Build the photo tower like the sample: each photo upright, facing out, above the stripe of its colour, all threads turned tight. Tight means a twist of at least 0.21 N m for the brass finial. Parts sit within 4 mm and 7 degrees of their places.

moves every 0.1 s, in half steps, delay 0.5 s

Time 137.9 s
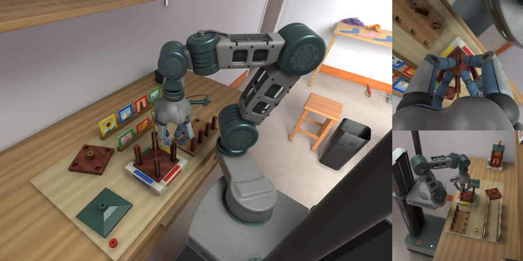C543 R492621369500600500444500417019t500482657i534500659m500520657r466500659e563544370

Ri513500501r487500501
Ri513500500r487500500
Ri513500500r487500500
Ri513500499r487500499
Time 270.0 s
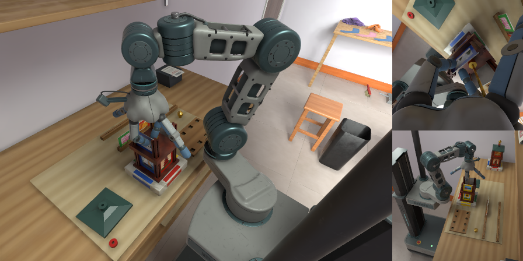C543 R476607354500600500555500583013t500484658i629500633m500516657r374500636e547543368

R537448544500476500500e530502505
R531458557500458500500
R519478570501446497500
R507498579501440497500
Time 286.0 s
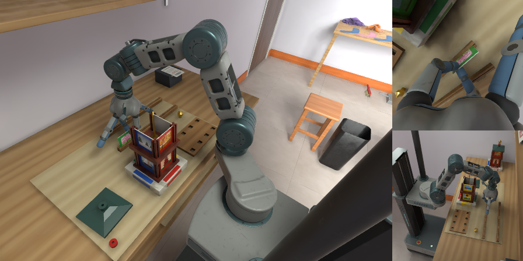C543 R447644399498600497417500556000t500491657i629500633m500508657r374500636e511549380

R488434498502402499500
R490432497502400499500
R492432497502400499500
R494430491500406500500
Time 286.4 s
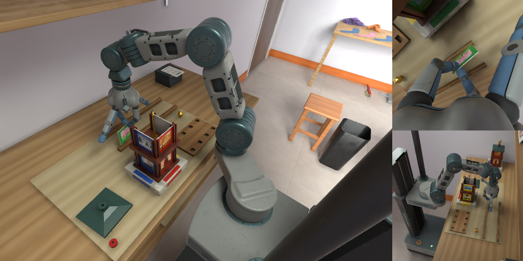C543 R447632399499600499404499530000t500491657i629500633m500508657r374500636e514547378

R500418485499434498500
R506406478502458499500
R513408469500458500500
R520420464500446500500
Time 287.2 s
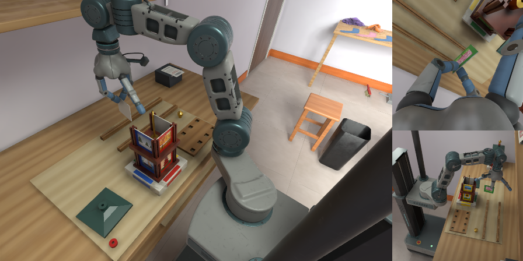C543 R446597394499600500440500420000t500491657i629500633m500508657r374500636e514545375

R541478447499406498500
R544488442499408498500
R546500441500416500500
R546508447500426500500
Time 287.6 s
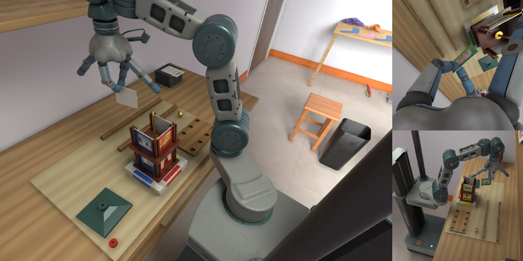C543 R450587387500600500487500401000t500491657i629500633m500508657r374500636e518543372

R537512457499440498500
R524514469497454499500
R512516482497474499500
R506514493500490500500
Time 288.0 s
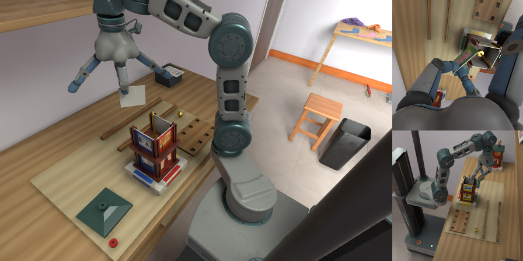C543 R459583375500600500553500415000t500491657i629500633m500508657r374500636e528541369

R502510499
hold
hold
R498500501
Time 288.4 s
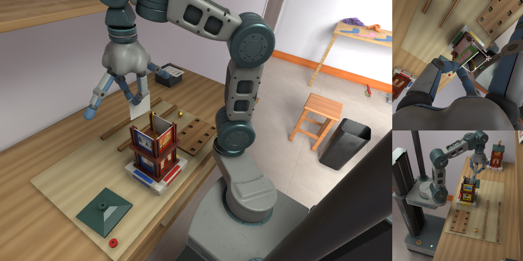C543 R466586367500600500582500443000t500491657i629500633m500508657r374500636e535541369

hold
hold
hold
hold
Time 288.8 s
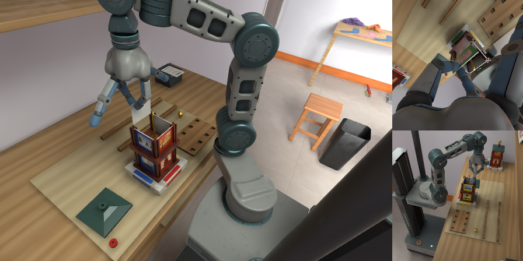C543 R466587367500600500583500444000t500491657i629500633m500508657r374500636e536541369

R501502502
R501506504
R501508502
R503508501
R503504503
R504504505
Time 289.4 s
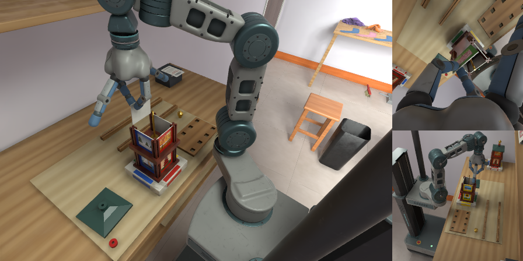C543 R466588367500600500583500444000t500491657i629500633m500508657r374500636e536541369

R501506504
R500508500
R497508499
R499508498
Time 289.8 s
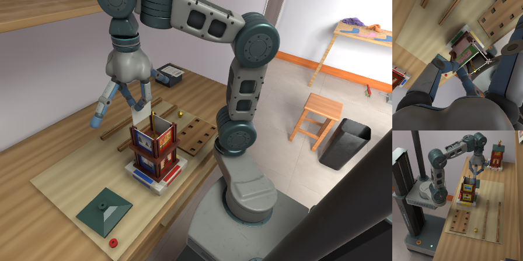C543 R466589367500600500583500444000t500491657i629500633m500508657r374500636e536541369

hold
hold
hold
R500522500
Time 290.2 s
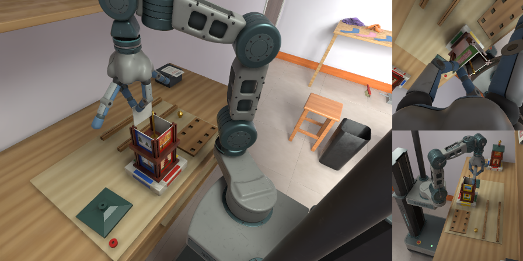C543 R466590368500600500583500444000t500491657i629500633m500508657r374500636e537541369

R500544500
R500554500
R500554500
R500546500500498500500
R500532500
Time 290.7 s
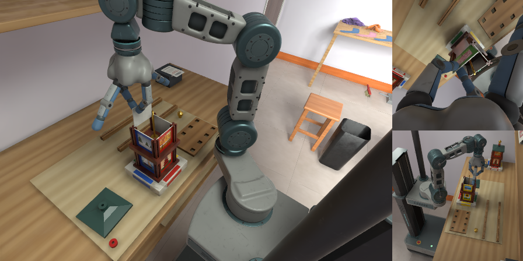C543 R466593367500600500583500444000t500491657i629500633m500508657r374500636e537541369

R500518500
R499510498
R499508496
R499506496
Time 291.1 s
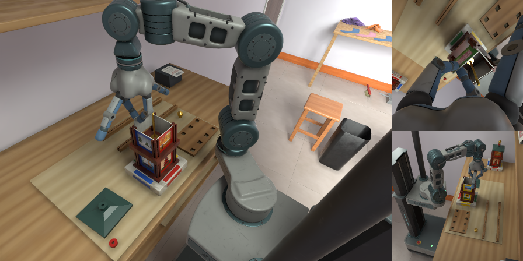C543 R466603367500600500583500444000t500491657i629500633m500508657r374500636e538541370

hold
hold
R498500501
hold
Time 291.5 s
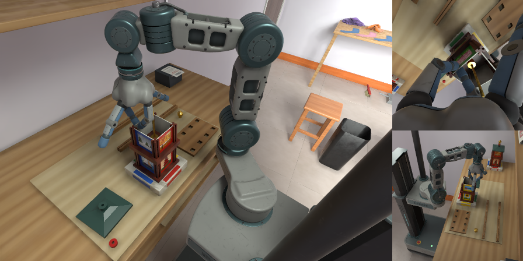C543 R466607367500600500584500445000t500491657i629500633m500508657r374500636e538541370

hold
Rt500493499i495500505m500505500r509500508
Ri490500509r510500508
Rt500493499i490500509r510500508
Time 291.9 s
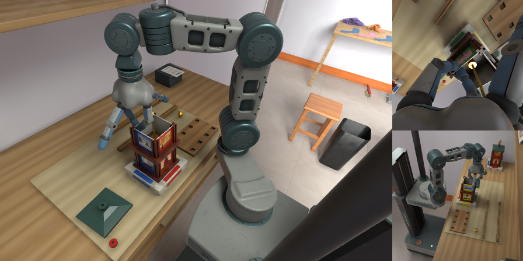C543 R466607367500600500584500445000t500491657i629500633m500508657r374500636e538541370

Rt500493499i490500509m500505500r511500508
Rt500492499i489500508m500505500r511500507
Rt500489501i489500508m500505500r511500507
Rt500487503i489500508m500505500r512500507
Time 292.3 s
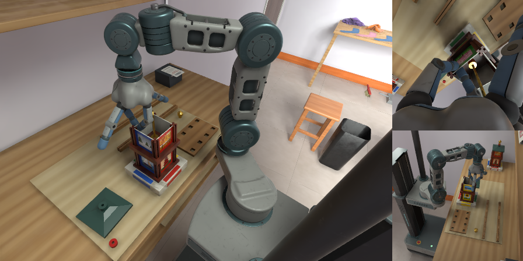C543 R466607367500600500584500445004t500487656i626500636m500510656r380500641e538541370

Ri489500507m500505500r512500506
Rm500505500r511500506
Rt500498500i497500502m500505500r509500504
Ri498500501m500505500r507500503
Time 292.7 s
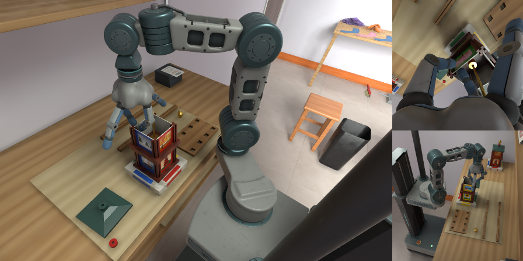C543 R466607367500600500584500445017t500479655i615500646m500515657r390500648e538541370

Ri498500501m500506500r504500501
Ri499500500m500506501r503500501
R500490500i499500500m500507501r503500501
R500472500i499500500m500507501r502500500
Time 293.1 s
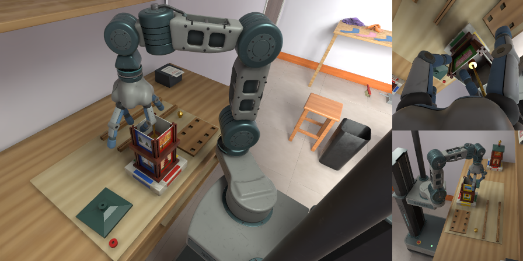C543 R466607367500600500584500445033t500468658i603500653m500520657r403500655e538541370

R502462499i497500501r502500500
R502466499i496500501
R500480500i496500502
R498492501i496500502
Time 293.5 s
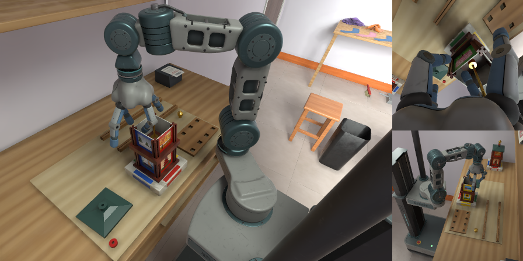C543 R466607367500600500584500445041t500468657i602500654m500528657r409500657e538541370

R500498500i495500502
Ri497500501
hold
Ri501500499r501500500
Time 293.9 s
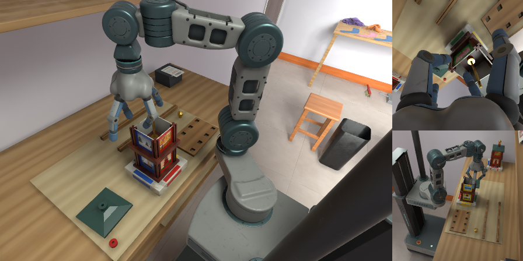C543 R466600367500600500584500445046t500468657i598500655m500533658r411500658e538541369

Ri492500503r513500504
Ri488500504
Ri487500504r513500503
Ri487500504r513500503
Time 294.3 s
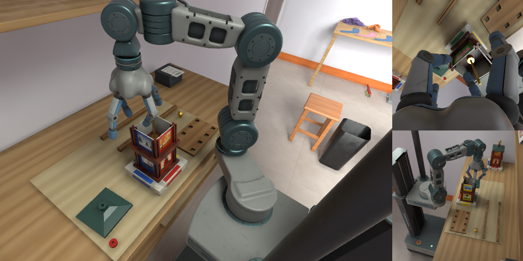C543 R466600367500600500584500445046t500468657i594500657m500533658r412500658e538541369

Ri487500503r513500502
Ri487500503r513500502
Ri487500502r513500501
Ri487500502r513500501
Ri487500501r513500500
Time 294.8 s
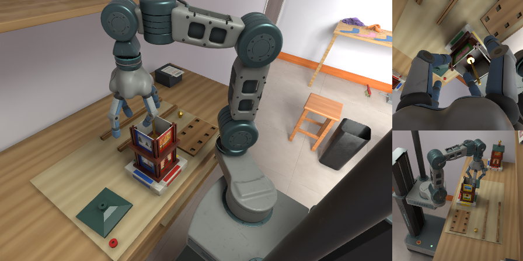C543 R466600367500600500584500445046t500468657i580500661m500533658r427500662e538541369

Ri487500501r513500500
Ri487500500r512500499
Ri489500500r509500499
Ri492500499r507500499
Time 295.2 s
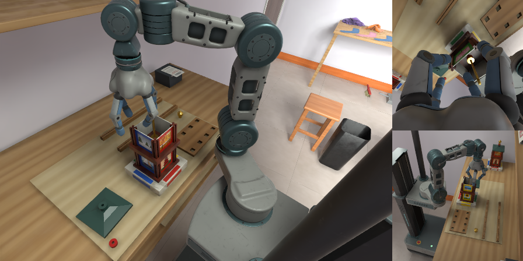C543 R466600367500600500584500445046t500468657i566500664m500533658r441500664e538541369

R498498494i494500499r505500499
R492494484i495500499r504500499
R481488469i495500499r503500499
R472484451i496500499r503500498
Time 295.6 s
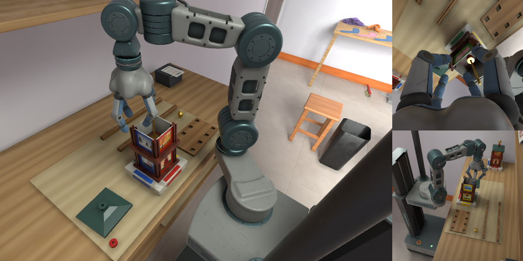C543 R466600367500600500584500445046t500468657i551500665m500533658r455500663e538541369

R463488435i496500498r503500498
R458496422r503500498
R458510422i497500499r504500498e452500465
R463526429i496500498r504500498e461498466
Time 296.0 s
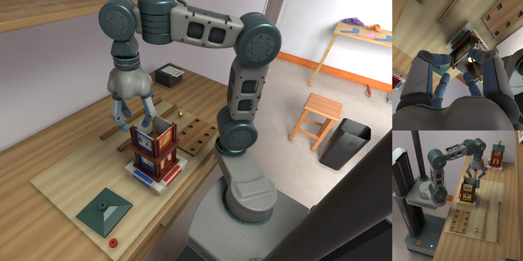C543 R464598364500600500584500445046t500468657i545500664m500533658r459500662e536541369

R469544439500512500500i496500498r504500498
R475562452500530500500i496500498
R479574463499552503500i496500498
R483578468499572503500i496500498
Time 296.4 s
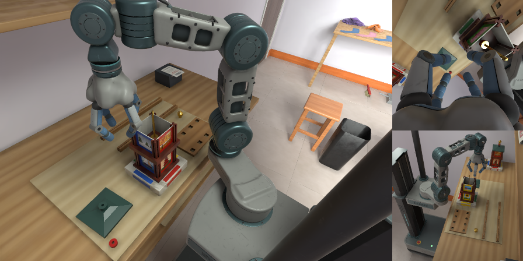C543 R456598349500600500583500445046t500468657i541500662m500533658r463500660e526541364

R487576473500584500500i496500498
R488572475500588500500
R485572474500590500500
R485572472499590503500
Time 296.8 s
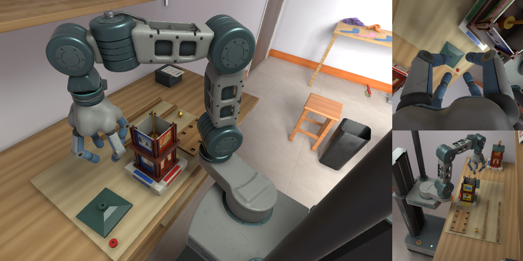C543 R450610338500600500570500429046t500468657i537500660m500533658r467500658e519541359

R485568472499584503500
R486562471500574500500
R488552475500560500500
R489542478500546500500
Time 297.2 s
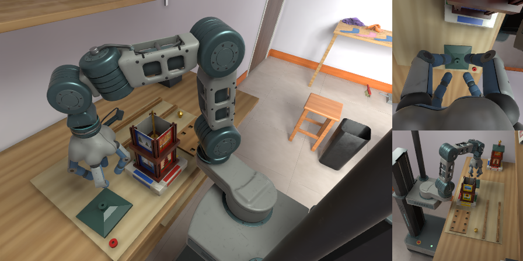C543 R447628331501600500507500400046t500468657i533500658m500533658r467500658e512542356

R493530488499528503500
R498522494498512501500
R500512500
R501506502500500500500
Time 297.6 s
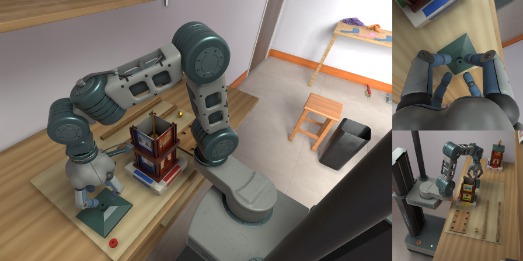C543 R444639326501600500462501407046t500468657i533500658m500533658r467500658e504543351

R500502500
hold
hold
hold
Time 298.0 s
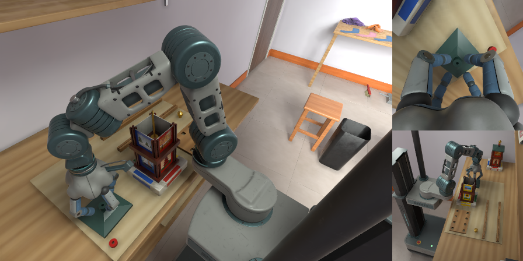C543 R443644324500600500450500413046t500468657i533500658m500533658r467500658e501544349

R500516500
R500532500
R501534502
R501526502
hold
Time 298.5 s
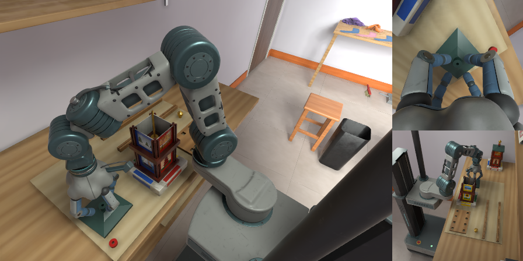C543 R443644324500600500450500413046t500468657i533500658m500533658r467500658e501544349

R500504500
hold
hold
Rt500505500i494500500m500494500r506500500
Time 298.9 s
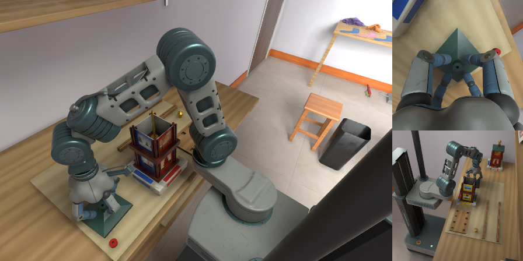C543 R443650324500600500450500413046t500468657i533500658m500533658r467500658e498546348

hold
Rt500505500i494500500m500494500r506500500
Rt500505500i494500500m500494500r506500500
Rt500505500i494500500m500494500r506500500
Rt500505500i494500500m500494500r506500500
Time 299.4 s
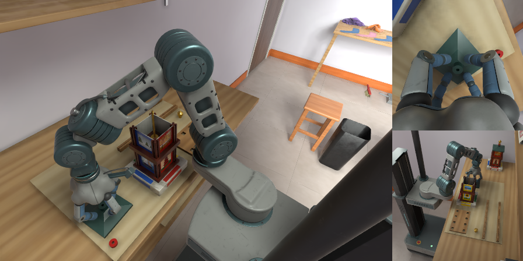C543 R443651324500600500450500413045t500468657i532500658m500532658r468500658e498546348

Rt500505500i494500500m500494500r506500500
Rt500505500i494500500m500494500r506500500
Rt500505500i494500500m500494500r506500500
Rt500503498i494500497m500494497r506500497
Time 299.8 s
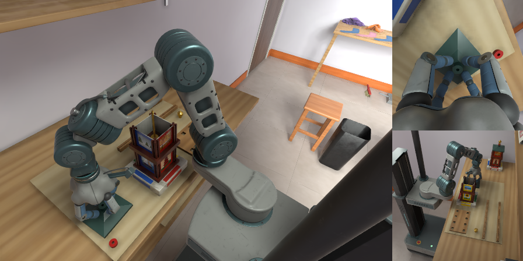C543 R443651324500600500450500413030t500475658i524500658m500524658r475500658e498546348

Rt500510494i483500490m500483490r517500490
Rt500517490i472500483m500473483r527500483
R500494500t500519489i470500481m500471481r530500481
R500480500t500518490r529500482
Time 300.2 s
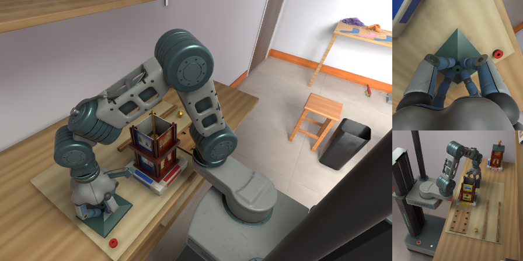C543 R443651324500600500450500413021t500480658i520500659m500520659r480500659e498546348

R503468503m500472482
R510464509
R517454517
R523438525
R527420530
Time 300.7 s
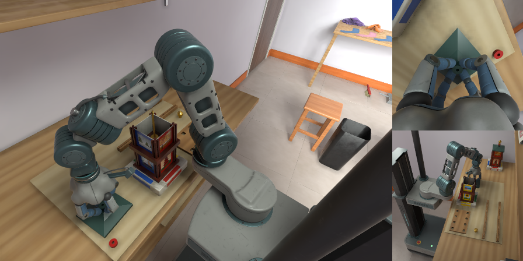C543 R443650324500600500450500413018t500481656i519500657m500518657r482500657e499545348

R528408534
R528400534
R528398532
R525396531
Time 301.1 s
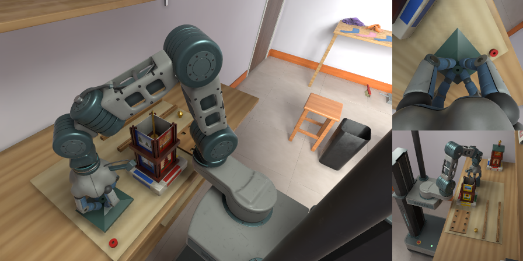C543 R445641327500600500450500413018t500481656i518500657m500518657r482500657e507543352

R523396530
R521396532
R521396532
R525402535
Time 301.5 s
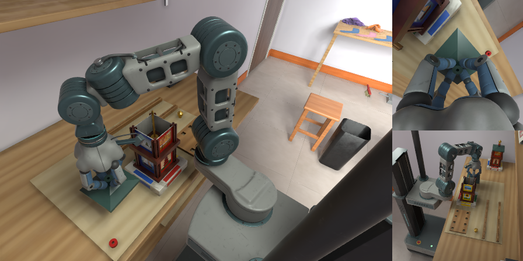C543 R451622334500600500450499413018t500481656i518500657m500518657r482500657e519541358

R529410540
R536424548
R544442556502502499500
R550462560502504499500
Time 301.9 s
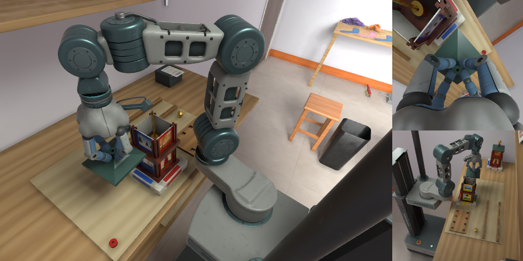C543 R457597341500600500450500413018t500481656i518500657m500518657r482500657e526541360

R552478561500508500500
R548490556499508498500
R540498547499506498500
R530504533502506499500
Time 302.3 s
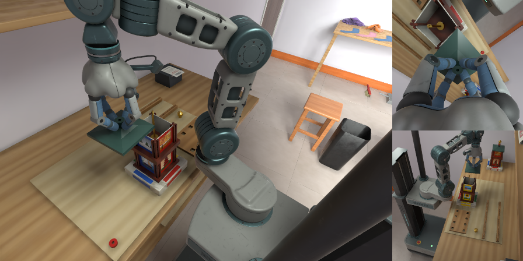C543 R463583349500600500450500413018t500481656i518500657m500518657r482500657e532541362

R521506522
R511508513
R504510505
R501508502
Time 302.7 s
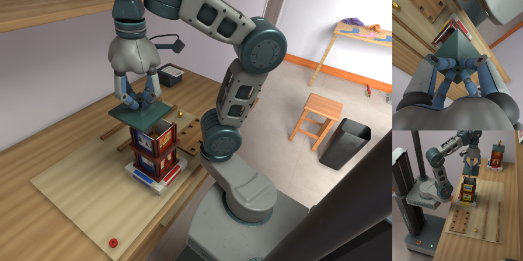C543 R474578361500600499446499416018t500481656i518500657m500518657r482500657e541542364

R500504500
R500502500
hold
hold
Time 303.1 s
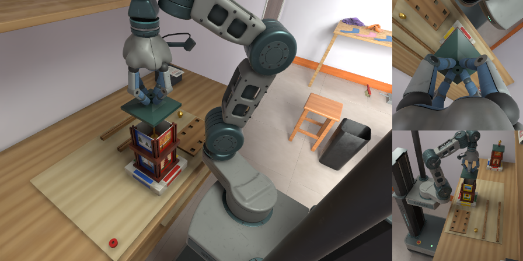C543 R478580366500600500444500417018t500481656i518500657m500518657r482500657e545542364

hold
R500500500
R499504498
R499506498e501498508
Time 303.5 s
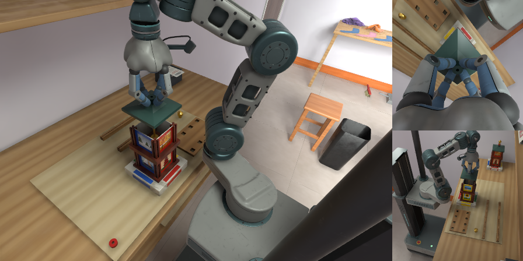C543 R478581366500600500444500417018t500481656i518500657m500518657r482500657e545542364

R499508498
R500508500
R500510500
R500510500
R501510502
R500510500
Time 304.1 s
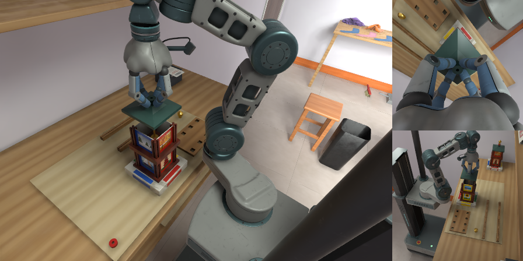C543 R477582365500600500444500417018t500481656i518500657m500518657r482500657e545542365

R500510500t500517491
R500510500
R500510500
R500510500
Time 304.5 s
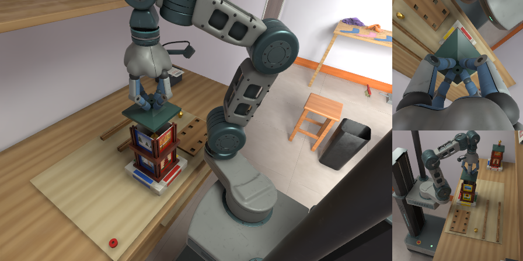C543 R477584365500600500444500417018t500481656i518500657m500518657r482500657e546542366

R500510500
R500510500
R500510500
R500510500
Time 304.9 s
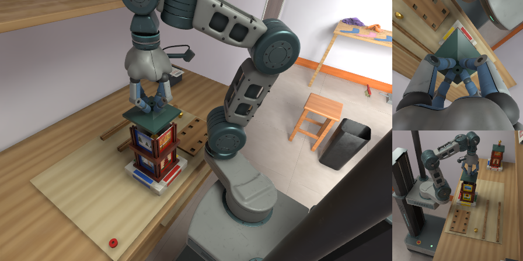C543 R477587365500600500444500417018t500481656i518500657m500518657r482500657e547542366

R500510500
R500510500
R500510500
R500510500
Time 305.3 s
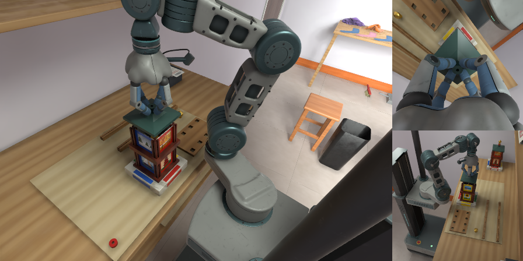C543 R477589365500600500444500417018t500481656i518500657m500518657r482500657e547542366

R500510500
R502510499i470499481r529499482
R502510499
R500510500
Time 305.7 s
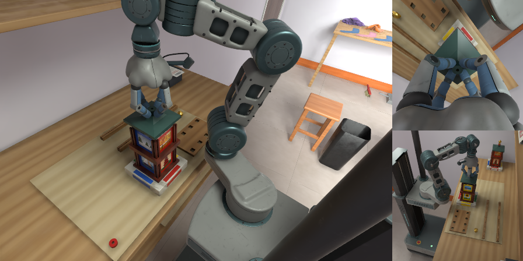C543 R477592365500600500444500417018t500481656i518500657m500518657r482500657e548542366

R498510501
R500510500
R500510500
R500510500
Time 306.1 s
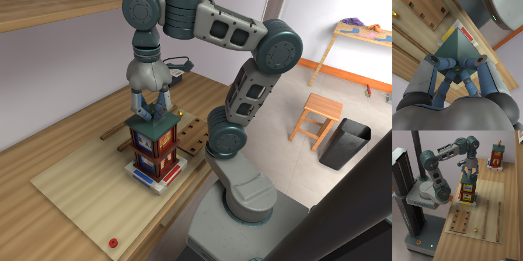C543 R478594365500600500444500417018t500481656i518500657m500518657r482500657e548543366

R500510500
R500508500
hold
hold
